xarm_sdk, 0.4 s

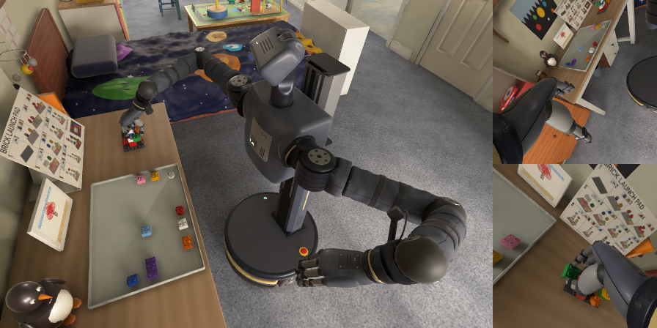R 489 -419 117, 0 0 -100, 99 -11 0, 14, tips 16 26 124, 16 66 125, 6 45 63, -11 42 56, -22 42 51. L 222 470 284, 0 0 -100, -71 70 0, 96, tips 15 12 123, 21 -106 124, 4 -106 125, -13 -107 122, -28 -104 102. Base. Camera 499 571 902, -33 -58 -74, -88 48 2
right.set_servo_cartesian([489.0, -419.2, 117.4, 180.0, -0.2, 83.8])
right.set_gripper_position(125)
right.move_thumb(15.5, 26.1, 123.7)
right.move_index(16.4, 65.9, 125.0)
right.move_middle(6.5, 44.6, 62.6)
right.move_ring(-10.5, 42.0, 56.1)
right.move_little(-22.0, 41.7, 51.3)
left.set_servo_cartesian([222.3, 470.2, 284.1, -179.8, -0.1, -134.8])
left.set_gripper_position(850)
left.move_thumb(15.1, 12.0, 123.1)
left.move_index(21.1, -105.7, 124.2)
left.move_middle(4.0, -106.2, 125.3)
left.move_ring(-12.5, -106.9, 121.6)
left.move_little(-28.1, -104.4, 102.2)
base.move(0.0, 0.0, 0.0)

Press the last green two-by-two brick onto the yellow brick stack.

right.set_servo_cartesian([492.2, -522.9, 121.6, 179.8, -0.2, 83.7])
right.set_gripper_position(2)
right.move_thumb(21.5, 60.1, 109.8)
right.move_index(20.9, 33.6, 110.2)
right.move_middle(6.5, 44.7, 62.5)
right.move_ring(-10.5, 43.0, 56.1)
right.move_little(-21.6, 41.7, 51.3)
left.set_servo_cartesian([222.4, 470.2, 284.1, -179.8, 0.0, -134.8])
